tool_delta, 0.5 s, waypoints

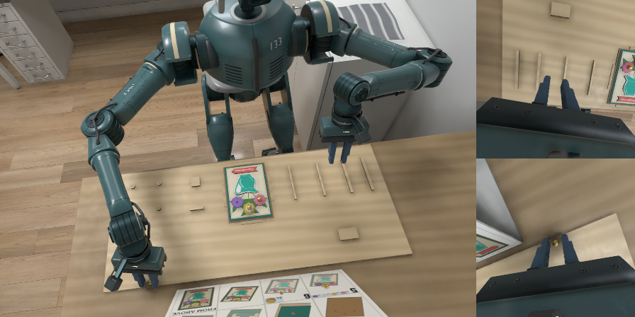R -270 826 131, -1 93 -36, -100 1 8, 24. L 228 744 428, 1 95 -31, -100 1 0, 22. Base. Camera 851, -5 86 50, 100 5 0

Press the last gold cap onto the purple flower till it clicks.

R500500500500500500478 B500500500
